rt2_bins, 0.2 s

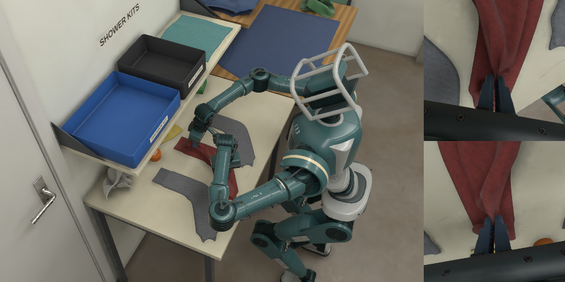R 525 93 826, 21 1 -98, -1 100 1, 4. L 343 197 823, -1 0 -100, -83 -55 1, 5. Base. Camera -55 1169 2255, 28 -59 -76, -91 -41 -1

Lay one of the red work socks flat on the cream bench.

0 128 128 127 128 131 127 244 128 128 127 128 128 128 244 128 128 128
